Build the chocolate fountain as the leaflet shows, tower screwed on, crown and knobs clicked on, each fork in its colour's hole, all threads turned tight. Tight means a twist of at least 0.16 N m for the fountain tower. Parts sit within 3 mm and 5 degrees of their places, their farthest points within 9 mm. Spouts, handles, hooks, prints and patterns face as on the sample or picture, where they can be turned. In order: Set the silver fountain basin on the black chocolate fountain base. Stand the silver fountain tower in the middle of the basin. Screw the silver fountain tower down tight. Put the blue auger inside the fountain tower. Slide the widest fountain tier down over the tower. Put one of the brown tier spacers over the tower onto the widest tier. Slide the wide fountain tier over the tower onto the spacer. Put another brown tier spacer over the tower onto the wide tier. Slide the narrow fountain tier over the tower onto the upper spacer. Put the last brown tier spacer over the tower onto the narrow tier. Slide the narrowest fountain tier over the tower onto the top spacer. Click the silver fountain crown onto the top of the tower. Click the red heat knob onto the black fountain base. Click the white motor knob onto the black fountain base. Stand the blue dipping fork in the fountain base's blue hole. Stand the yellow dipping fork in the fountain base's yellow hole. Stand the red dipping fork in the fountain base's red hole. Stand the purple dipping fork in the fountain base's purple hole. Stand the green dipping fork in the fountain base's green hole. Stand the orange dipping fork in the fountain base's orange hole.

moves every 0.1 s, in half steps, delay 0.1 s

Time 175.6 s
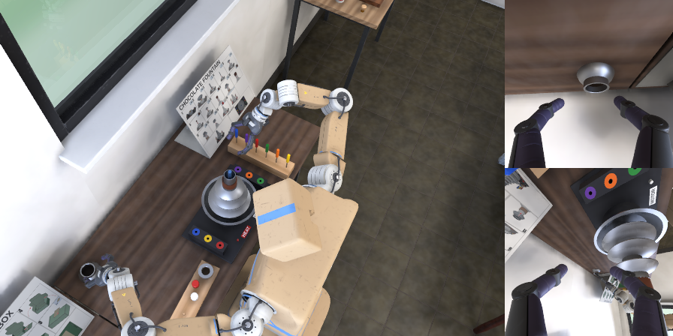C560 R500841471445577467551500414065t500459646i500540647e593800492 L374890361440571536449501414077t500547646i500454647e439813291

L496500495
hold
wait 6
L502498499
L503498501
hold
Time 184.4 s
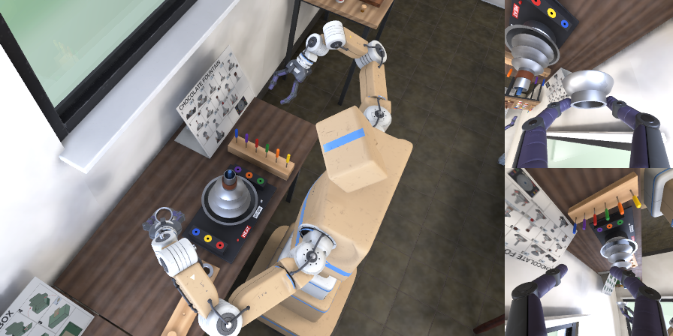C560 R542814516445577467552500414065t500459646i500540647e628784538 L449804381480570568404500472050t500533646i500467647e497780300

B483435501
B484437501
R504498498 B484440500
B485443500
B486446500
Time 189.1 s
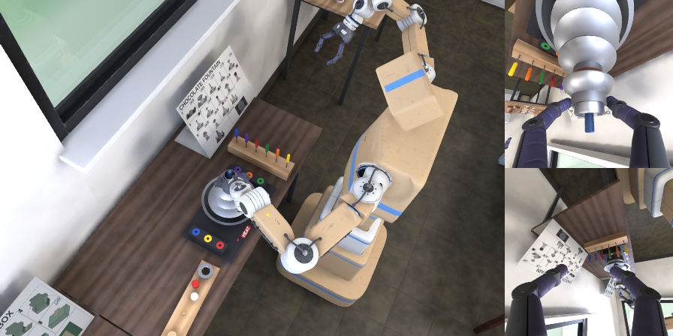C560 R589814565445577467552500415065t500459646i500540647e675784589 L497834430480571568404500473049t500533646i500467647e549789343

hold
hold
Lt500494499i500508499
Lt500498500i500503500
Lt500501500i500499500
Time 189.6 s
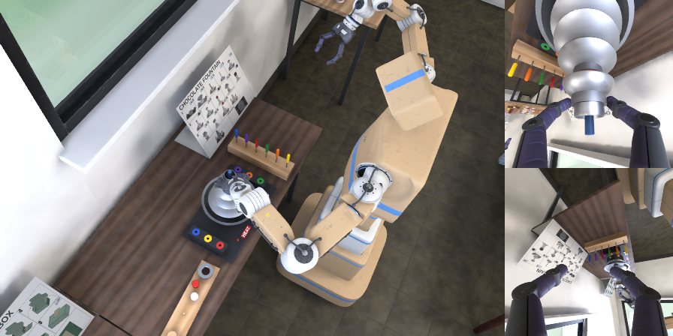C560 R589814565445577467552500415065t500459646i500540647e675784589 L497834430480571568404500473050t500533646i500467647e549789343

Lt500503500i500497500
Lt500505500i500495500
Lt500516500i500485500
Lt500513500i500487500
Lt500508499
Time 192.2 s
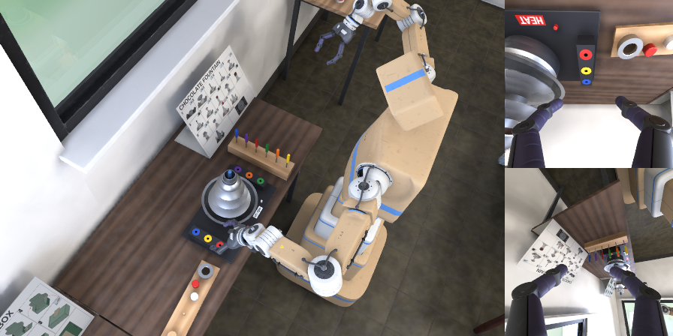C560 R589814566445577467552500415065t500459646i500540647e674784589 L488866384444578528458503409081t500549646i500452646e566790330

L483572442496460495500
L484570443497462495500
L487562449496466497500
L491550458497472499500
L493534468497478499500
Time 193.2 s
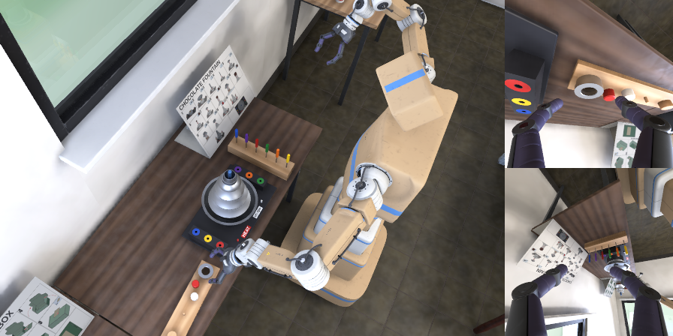C560 R589814565445577467552500415065t500459646i500540647e675784589 L482890364442581499501500400081t500549646i500452646e557798336

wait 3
L497504499t500494500i500506500
L493512499
L488522499i500506500
L486526498t500496500i500505500
L485530496t500496500i500505500
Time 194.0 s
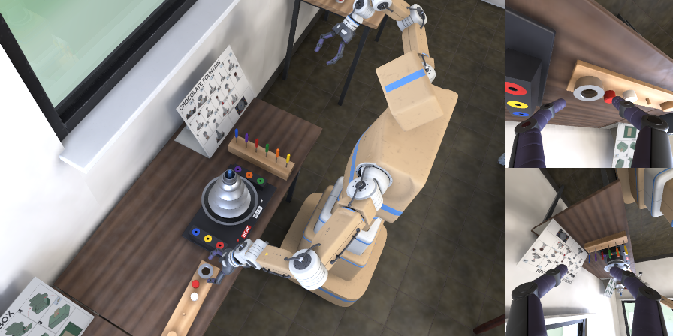C560 R589814565445577467552500415065t500459646i500540647e675784589 L480893364441581499501500400070t500544646i500457646e556800337

L486528498t500495500i500505500
L488520499t500495500i500505500
L495512498t500495500i500505500
Lt500495500i500505500
L500498500t500495500i500505500
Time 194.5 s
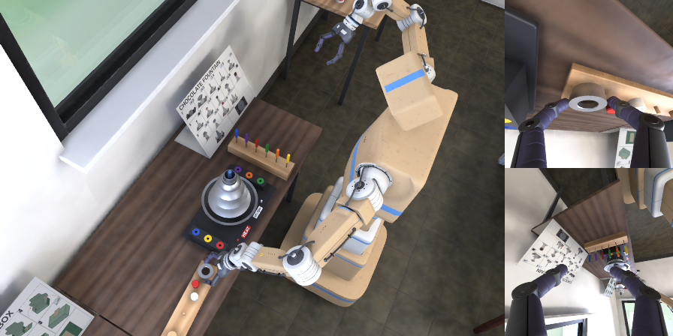C560 R589814565445577467552500415065t500459646i500540647e675784589 L476900364442581500501500400056t500537646i500464646e553804341

Lt500499500i500501500
Lt500497499i500506499
Lt500495499i500509499
L503494501t500494499
L503484501i500509499
L504466503
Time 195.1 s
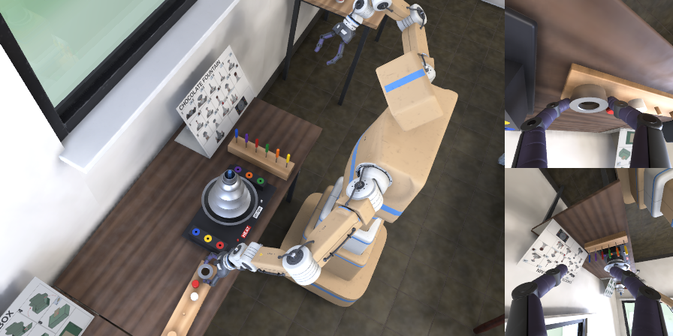C560 R589814565445577467552500415065t500459646i500540647e675784589 L476900364441581499501500400052t500535646i500466646e553804342

L507438514500502500500
L511414528500504500500
L514404542500506500500
L517404554500508500500
L518408560500508500500
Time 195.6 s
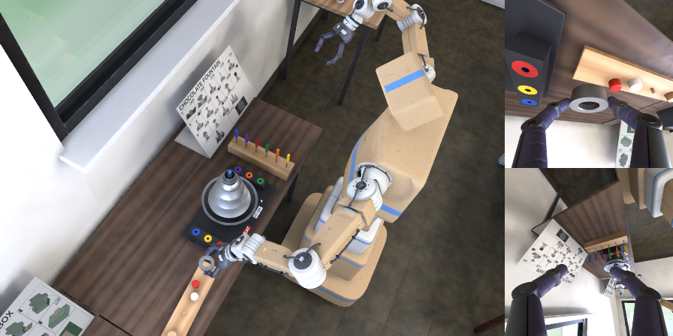C560 R589814565445577467552500415065t500459646i500540647e675784589 L478884369441581501499500400052t500535646i500466646e556797337

L519408562500508500500
L520408561500508500500
L521408563500508500500
L520408564500506500500
L519410562499506498500
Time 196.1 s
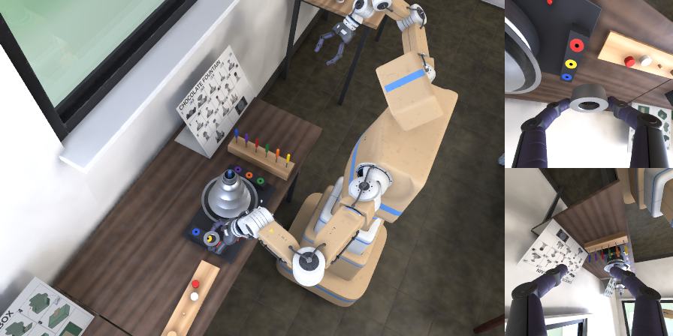C560 R589814565445577467552500415065t500459646i500540647e675784589 L483861385441581505492500400052t500535646i500466646e555793337

Re497502499 L518412560499506498500e459478540
L519414562500508500500e461462543
Re500496500 L518420556500508500500e470440539
L518424551e476424538
L516424548499504498500e483416539
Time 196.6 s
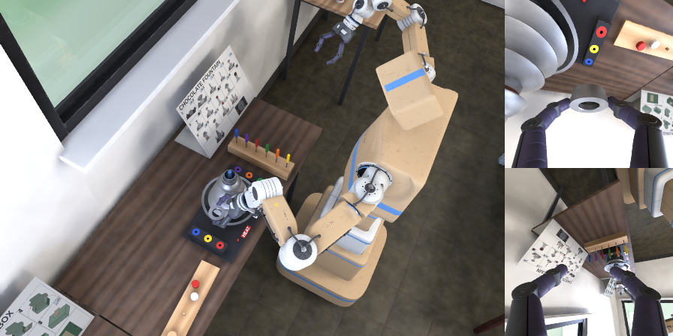C560 R589814566445577467552500415065t500459646i500540647e675784589 L487840400442581509485500401052t500535646i500466646e547785346

L517420554500506500500e489412543
L519418562500508500500e495410549
L525424575500508500500e498406561
L527442580500508500500e500416569
L526466581500508500500e501428571
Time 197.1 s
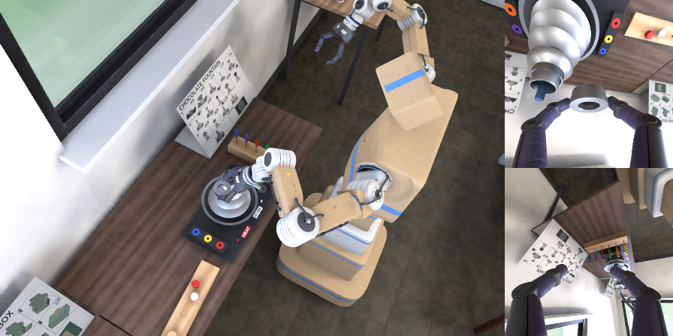C560 R589815566445577467552500415065t500459646i500540647e675784589 L491822413442581511481500402052t500535646i500466646e545763357

L522488569e501446562
L515498546502504499500e500470542
L511500528
hold
hold
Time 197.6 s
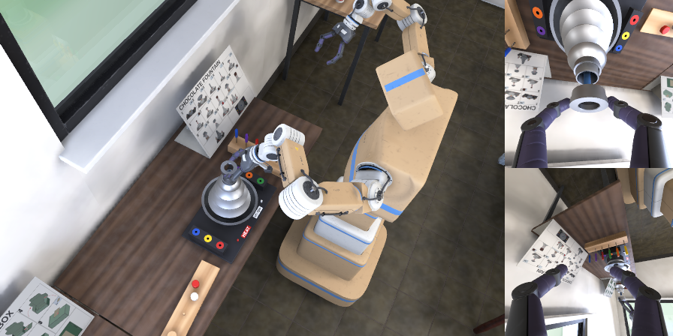C560 R589815566445577466552500415065t500459646i500540647e675784589 L496817431443581514476500403052t500535646i500466646e545750370

hold
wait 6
L503498496
hold
L501498497
hold
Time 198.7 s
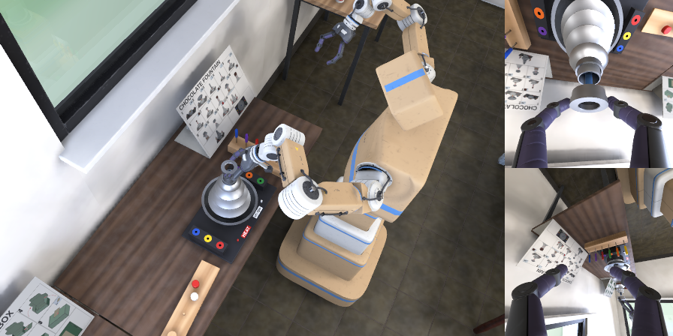C560 R589815566445577466552500415065t500459646i500540647e675784589 L497817431443581515476500403052t500535646i500466646e545750370

hold
L503506496
L506518495
L506528495
L506530495
L505526496
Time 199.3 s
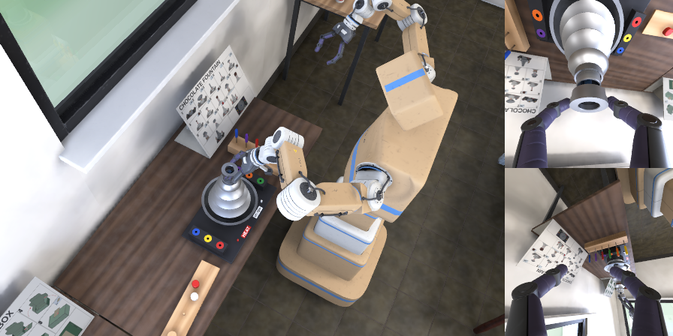C560 R589814566445577466552500415065t500459646i500540647e675784589 L497822431443581514476500403052t500535646i500466646e544752370

L503522496
L502516499
L502510499
hold
hold
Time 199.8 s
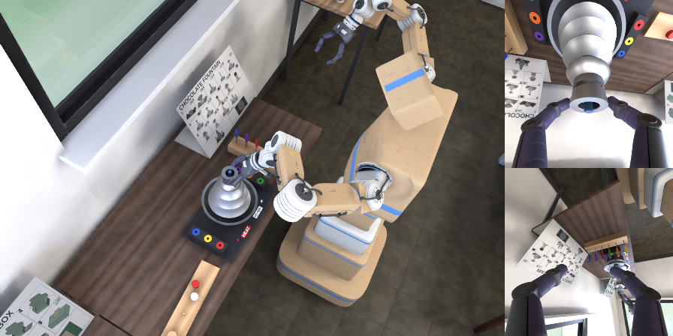C560 R589815566445577466552500415065t500459646i500540647e675784589 L497827431443581514476500403052t500535646i500466646e542755370

hold
Lt500485497i500522494
L503498496t500472491i500540484
L503502496t500461484i500553472
L503506496
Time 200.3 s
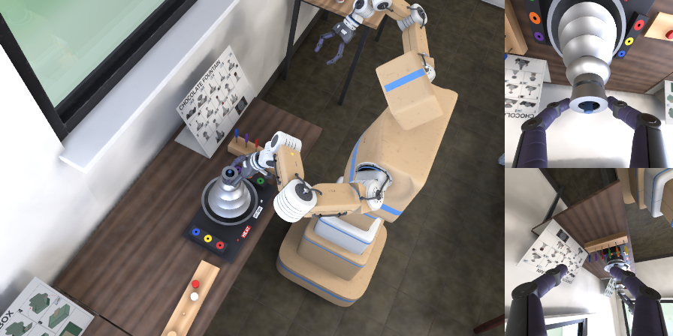C560 R589815566445577466552500415065t500459646i500540647e675784589 L497827430443581515476500403049t500533645i500467646e542755370

L504512498t500462484i500553472
L504518498i500554471
L504522498
L503524496t500462484i500553473
L503524496
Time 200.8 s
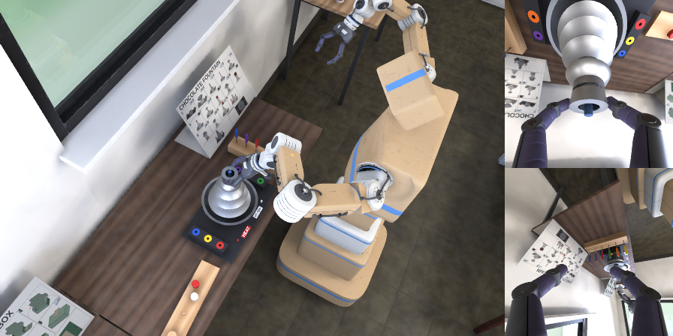C560 R589814566445577466552500415065t500459646i500540647e675784589 L497828431442580515476500403049t500532645i500467645e542756370

hold
hold
hold
L503510496t500479494i500530491
L503500496t500501500i500501500
L503498496t500502500i500498500
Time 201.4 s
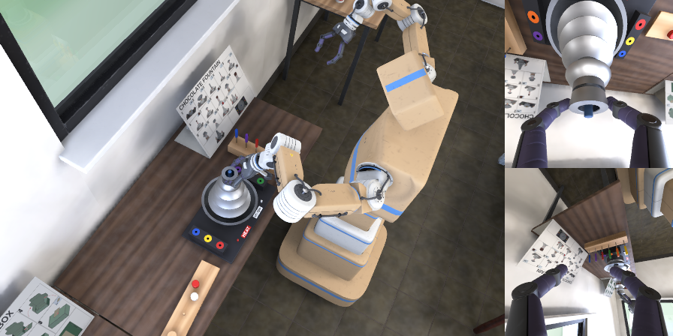C560 R589815566445577466552500415065t500459646i500540647e675784589 L497829431442580515476500403049t500533645i500467645e542756370

L505496496t500504500i500497500
L509484496t500506500i500494500
L512468492t500506501i500494501
L515446480499494503500e523466493
L511434459499486503500i500498501e538452486
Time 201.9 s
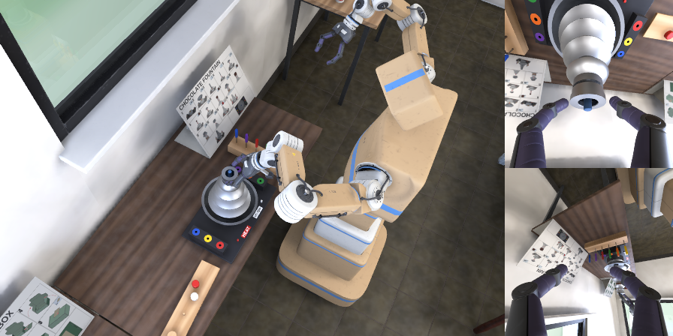C560 R589814566445577467552500415065t500459646i500540647e675784589 L499824430443581514476500403064t500541646i500460646e543755369

L495456429499480503500e531478467
L476494407500478504500e516514450
L465532399498476505500
L465556404498476505500
L471574416498476505500
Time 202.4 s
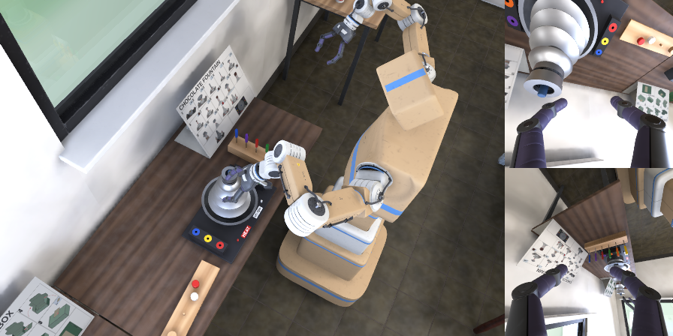C560 R589814566445577466552500415065t500459646i500540647e675784589 L494821410438579503494499400067t500542646i500459647e549753359

L473584426498476505500
L477586433498478505500
L477590433500478504500
L478590431501478506500e490570480
L476588432499478507500e494578478
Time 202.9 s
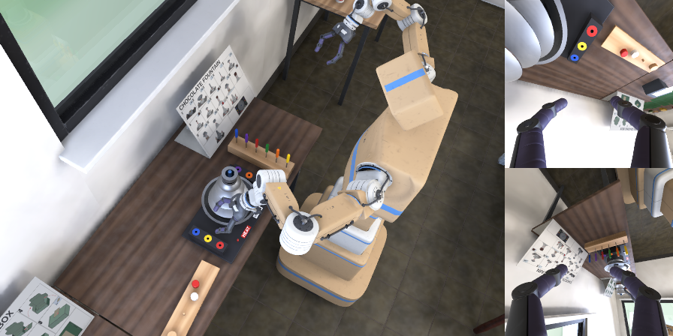C560 R589814566445577467552500415065t500459646i500540647e675784589 L486844391436577490514498401067t500542646i500459647e546768352

L476590432499478507500e497582479
L476590432500478504500e497570484
L477588433500478504500e502560490
L476590432501478506500e501552497
L475588434501478506500e495544507
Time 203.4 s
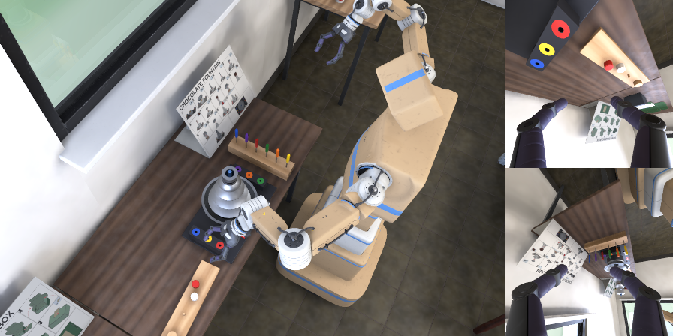C560 R589814566445577467552500415065t500459646i500540647e675784589 L480868373437574476534498406067t500542646i500459647e545786347

L477584438501480506500
L479576443501482506500
L484566452500484504500e488540521
L488544470499490503500
L494526483501494502500
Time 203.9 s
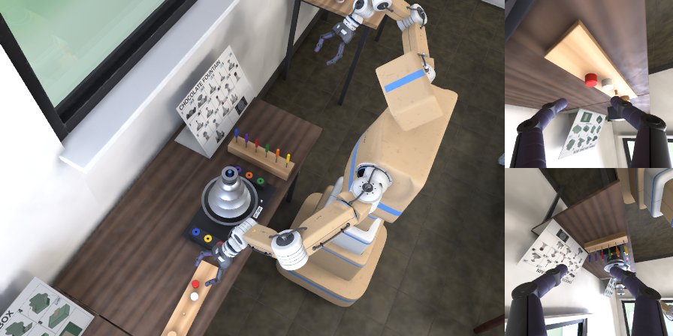C560 R589814566445577467552500415065t500459646i500540647e675784589 L474888357439571464550499413067t500542646i500459647e543797351

L497510495
hold
hold
hold
L502496499
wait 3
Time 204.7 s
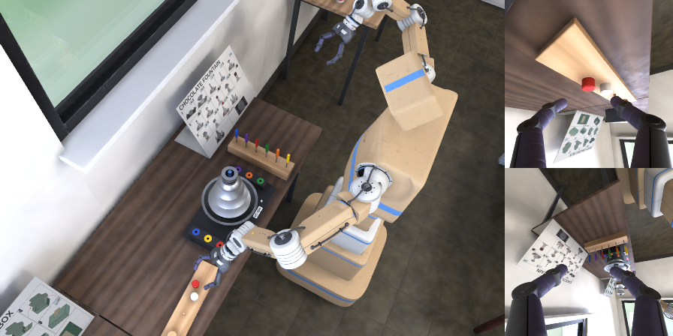C560 R589814566445577467552500415065t500459646i500540647e675784589 L473891356439571464551500414067t500542646i500459647e543799352

hold
hold
L503498501
L504498503
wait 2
L502496499
Lt500495500i500505500
L496502497
L493512495t500495500i500505500
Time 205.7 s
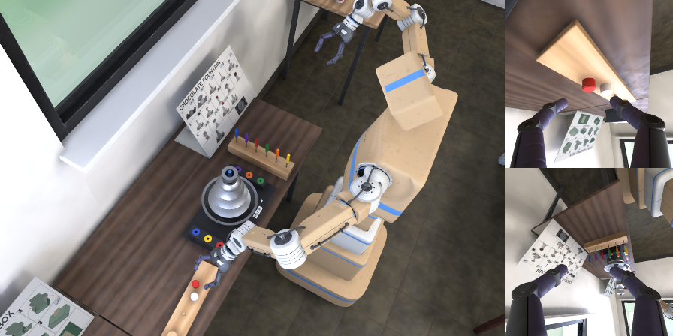C560 R589814566445577467552500415065t500459646i500540647e675784589 L473891356439571464551500414062t500539646i500461647e543799352

L489522490t500495500i500505500
L485526487t500495500i500505500
L485528487t500495500i500505500
L487526486t500495500i500506500
L491520491t500495500i500506500
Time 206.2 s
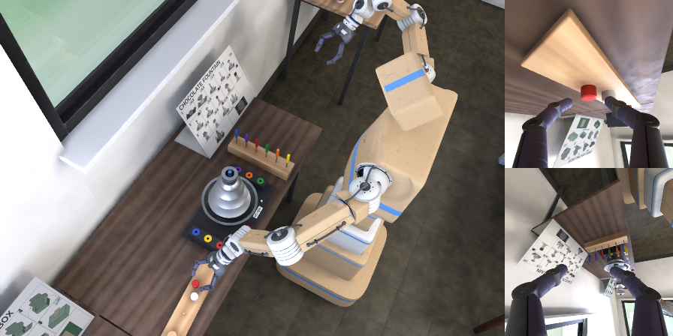C560 R589814566445577467552500415065t500459646i500540647e675784589 L469898354439571464551500414048t500532646i500468647e541803356

L495512494t500495500i500506500
Lt500495500i500506500
Lt500495500i500506500
Lt500495500i500506500
Lt500495500i500506500
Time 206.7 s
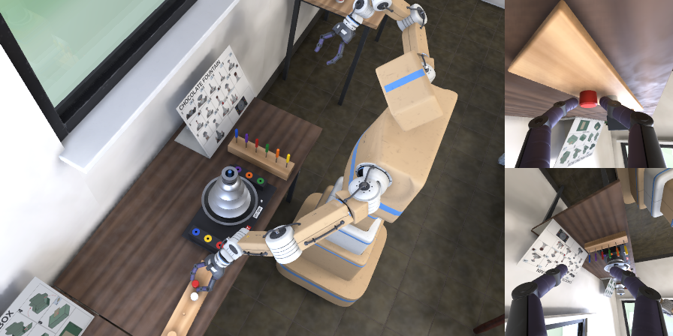C560 R589814566445577467552500415065t500459646i500540647e675784589 L467900353439571464551500414031t500524646i500477647e540805358

Lt500495500i500506500
Lt500499500i500502500
Lt500496498i500506497
Lt500493497i500511495
Lt500492497i500512495
hold
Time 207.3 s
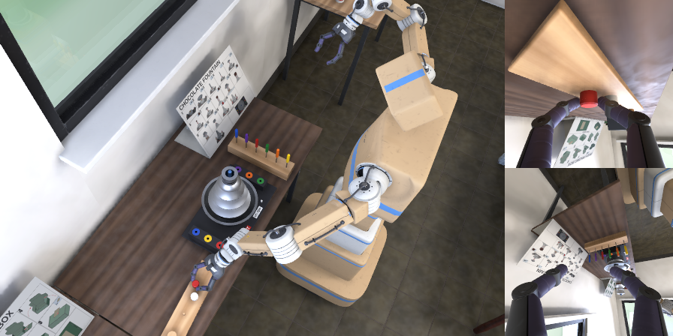C560 R589814566445577467552500415065t500459646i500540647e675784589 L467900353439571464551500414024t500521646i500480647e540805358

Li500511497
hold
L504484500
L509472500500502500500
L530460503500512500500
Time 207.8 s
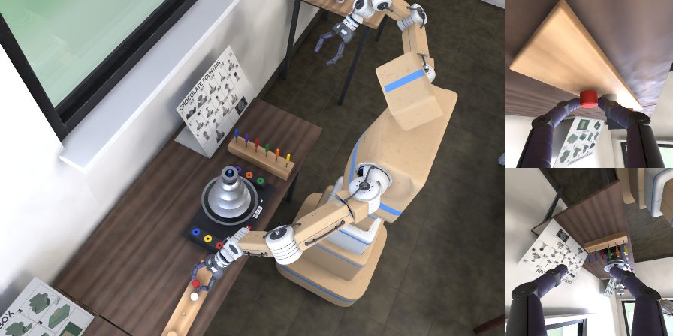C560 R589814566445577467552500415065t500459646i500540647e675784589 L468899353439571464551500414023t500520646i500481646e541805357

L554454505500522500500
L578468514501530502500e563476419
L593488522501532502500e567490428
L599498530500532500500e563494441
L596500538500532500500e553496457
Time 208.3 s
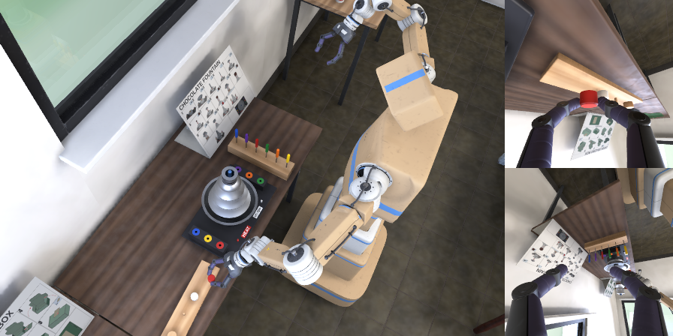C560 R589814565445577467552500415065t500459646i500540647e675784589 L485892356433571478531500405023t500520646i500481646e552798340

L589502551500532500500e537500471
L580502561501534502500e522504485
L563502576501534502500e504514500
L550502585500532500500
L531504592500532500500
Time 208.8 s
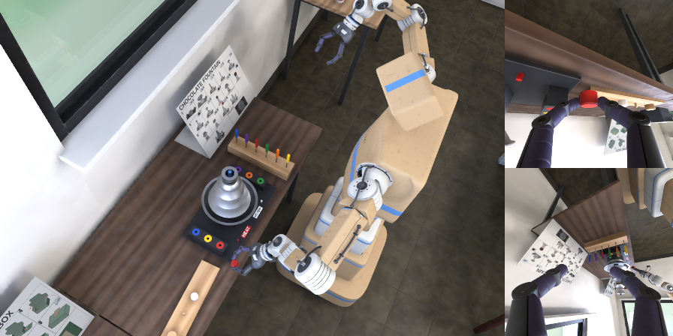C560 R589814566445577467552500415065t500459646i500540647e675784589 L505893372429571497503500400023t500520646i500481646e561799334

L515502595501532502500
L502502588503530501500
L494500571502524499500
L492500553500516500500
L495498531500510500500
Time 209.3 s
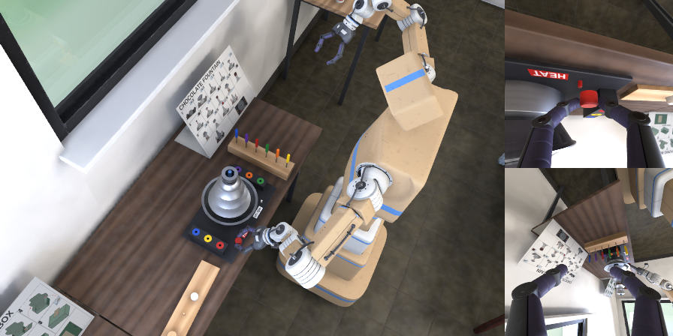C560 R589814566445577467552500415065t500459646i500540647e675784589 L507894394431571515479500402023t500520646i500481646e555804339

hold
L501498502
L502498499
hold
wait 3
Lt500487496i500517494
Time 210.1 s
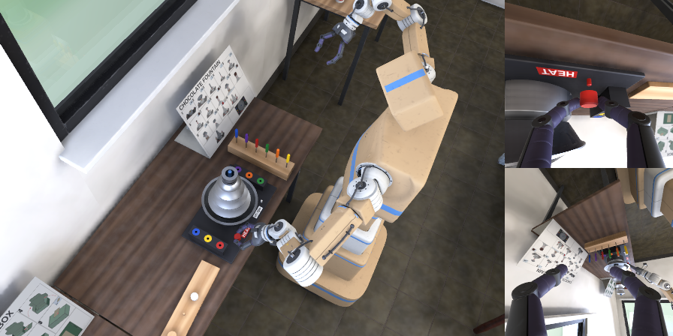C560 R589814566445577467552500415065t500459646i500540647e675784589 L506894397432571517476500403023t500520646i500481646e554805341

L504500498t500483493i500524490
L504504498t500483493
L504508498t500483493i500525489
L504508498
L504508498
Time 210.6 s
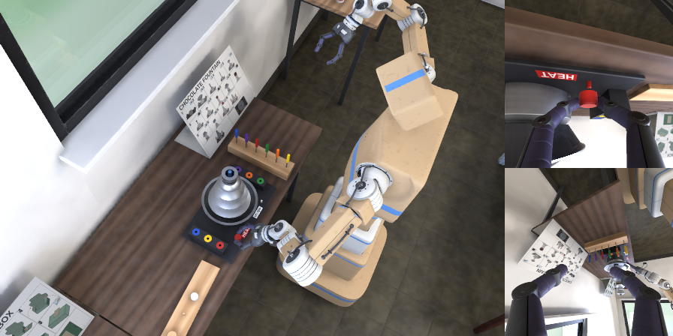C560 R589814566445577467552500415065t500459646i500540647e675784589 L506896397432571517476500403021t500519645i500481646e553805341

L502506499
L502508499
L504508498
L504508498
L502506499
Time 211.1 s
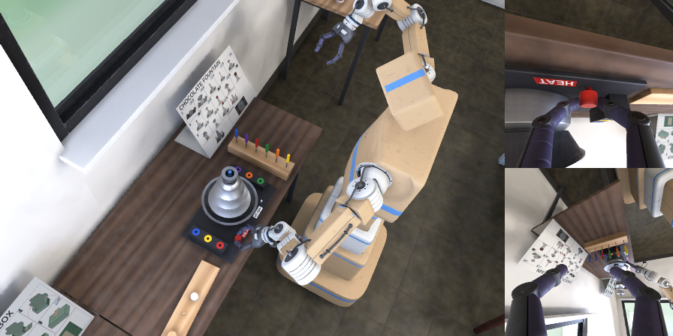C560 R589814566445577467552500415065t500459646i500540647e675784589 L506898397431571517476500403021t500519645i500481646e553807342

L502508499
L502508499
hold
L503502501
hold
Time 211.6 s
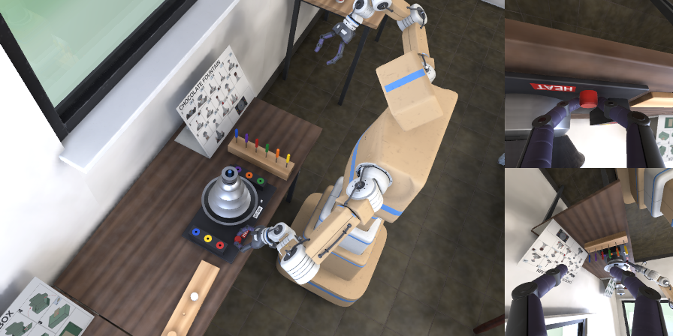C560 R589814566445577467552500415065t500459646i500540647e675784589 L506900397431571517476500403021t500519645i500481646e552809344

hold
Lt500479491i500530486
Lt500469483i500544473
L504502498t500465479i500548467
L504508498
L504514500i500548467
L504520500
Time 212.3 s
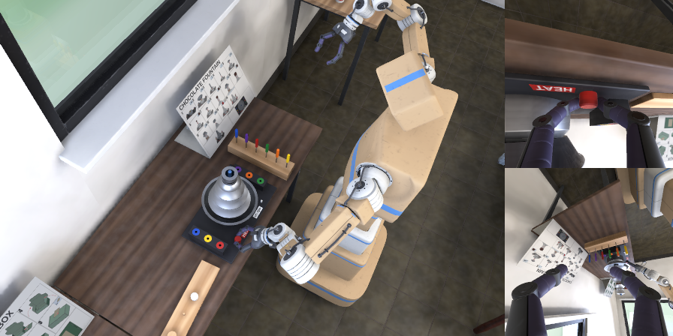C560 R589814566445577467552500415065t500459646i500540647e675784589 L506901397431570517476500403019t500518645i500482646e552809344

L506522499
L506524499
L506524499
hold
hold
L506510499t500474487i500539478
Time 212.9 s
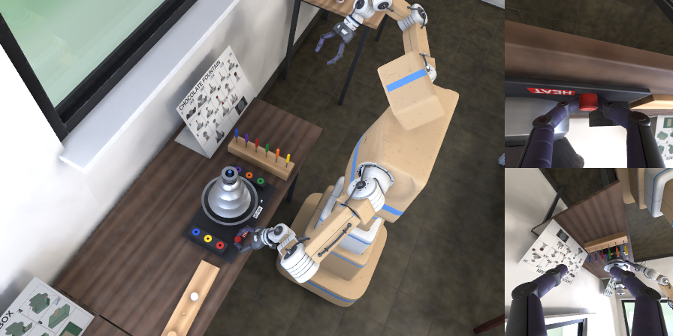C560 R589815566445577466552500415065t500459646i500540647e674784589 L506902397430570517477500403018t500517644i500482645e552810345

L507500501t500491497i500515495
L507498501t500501500i500499500
L506498499t500502500i500497500
L509486496t500503499i500495500
L511470490t500513500i500486500
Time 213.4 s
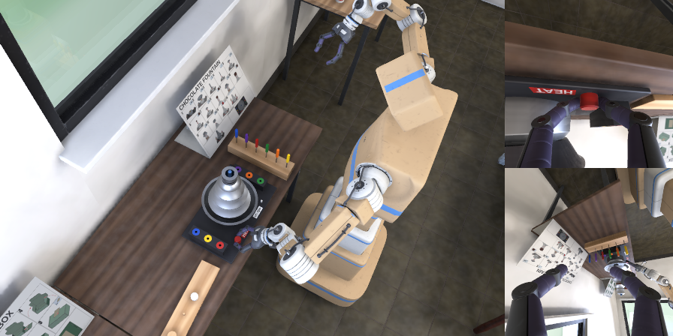C560 R589815566445577467552500415065t500459646i500540647e675784589 L506902397431571517476500403023t500521645i500481646e552810344

L502446468t500515501i500484500
L488434442t500509501i500490500
L466444421t500502501i500497501
L450462409
L441478400
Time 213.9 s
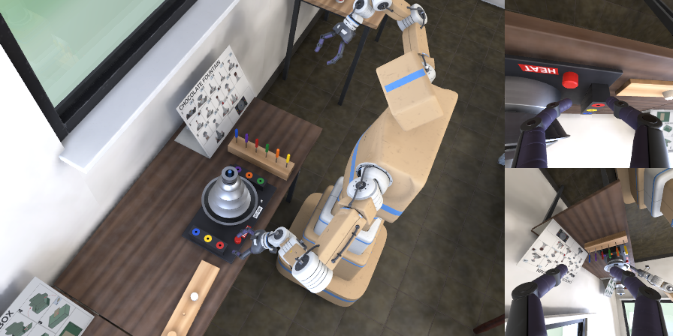C560 R589814566445577467552500415065t500459646i500540647e675784589 L505891389432571517476500403052t500535645i500466646e560799334

L441488400i500501500
L441498400
L440504402
L440508402
L443508403
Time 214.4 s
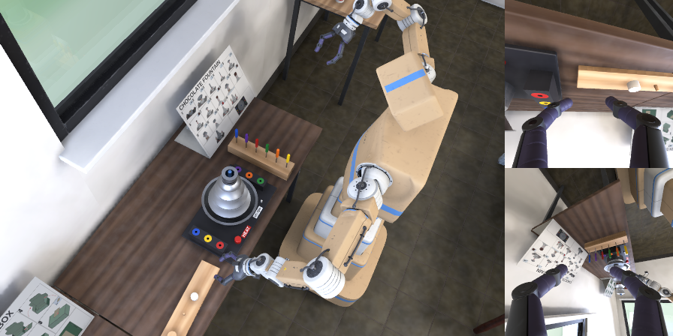C560 R589814566445577467552500415065t500459646i500540647e675784589 L488888361432571517476500403050t500534646i500467647e566794330

L450504413
L456504428
L470502450
L483500470
L494496487
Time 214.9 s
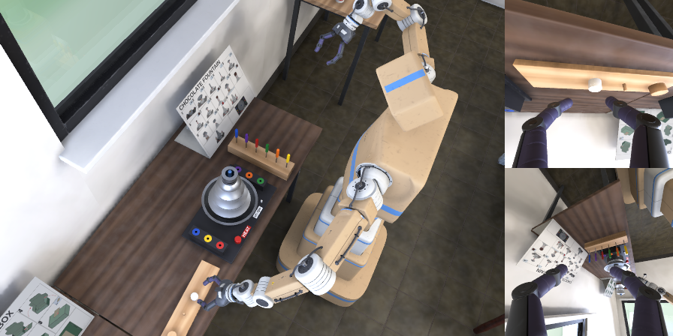C560 R589814565445577467552500415065t500459646i500540647e675784589 L475891341432571518475501403050t500534646i500467647e561799334

L500496496
hold
hold
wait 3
L498504501t500495500i500505500
L493512503
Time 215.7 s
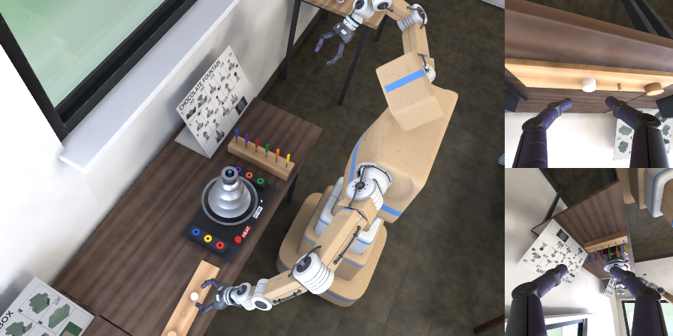C560 R589814565445577467552500415065t500459646i500540647e675784589 L474891339432571517476500403050t500534646i500467647e560799334

L487522504t500495500i500505500
L481526502t500495500i500505500
L481530502t500495500i500505500
L482528504t500495500i500505500
L488520503t500495500i500505500
